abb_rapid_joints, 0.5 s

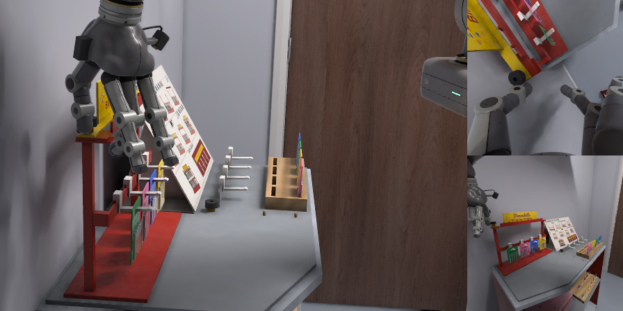R joints -13 58 17 53 -54 81 -119, 786 201 304, 16 -20 -97, -60 75 -26, 54, tips 0 -37 175, 30 122 159, 0 41 178, -30 124 157. Torso joints 923. Base. Camera 776 1270 564, -17 -95 -27, -98 17 4
MoveAbsJ [-13.0,57.6,16.8,53.3,-53.8,81.1,-119.2], vmax, fine, tool0;
g_MoveTo 54.3;
Set_thumb [0.0,-36.8,174.7];
Set_index [30.3,122.4,159.1];
Set_middle [0.0,40.9,178.0];
Set_ring [-30.3,124.2,156.9];
Set_torso [923.3];
Set_base [0.0,0.0,0.0];

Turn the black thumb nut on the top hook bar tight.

MoveAbsJ [-9.0,55.5,17.5,57.5,-53.5,78.0,-119.8], vmax, fine, tool0;
g_MoveTo 65.4;
Set_thumb [0.0,-48.2,176.8];
Set_index [30.3,125.1,156.8];
Set_middle [0.0,41.2,177.9];
Set_ring [-30.3,124.0,157.1];
Set_torso [921.9];
Set_base [0.0,0.0,-0.1];
